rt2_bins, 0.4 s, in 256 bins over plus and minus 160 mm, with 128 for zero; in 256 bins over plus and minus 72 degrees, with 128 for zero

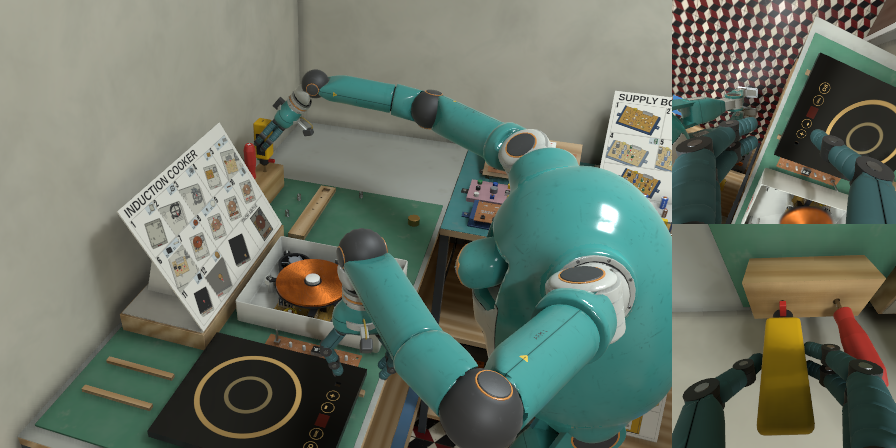R 667 -605 176, 62 -16 -77, 23 97 -1, 40, tips 0 -29 145, 12 29 146, -12 28 146. L 373 233 181, -2 0 -100, 100 8 -2, 58, tips 0 38 146, 12 -37 147, -12 -37 147. Base. Camera 366 1004 976, 5 -83 -55, -100 -7 1

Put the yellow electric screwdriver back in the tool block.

0 118 131 140 128 128 128 123 128 117 128 128 138 128 128 138 128 165 59 110 128 127 113 168 128 117 126 128 137 127 128 137 127 128 128 128
